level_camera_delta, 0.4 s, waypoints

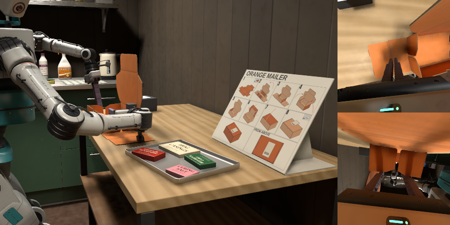R -202 258 1379, -44 4 90, -90 0 -44, 70. L -347 284 1669, 20 97 -15, 40 -22 -89, 6. Base. Camera 1169, 0 19 98, 100 0 0

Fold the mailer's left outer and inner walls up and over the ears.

R498509499499499499501 L464513575512499520507 B500500500
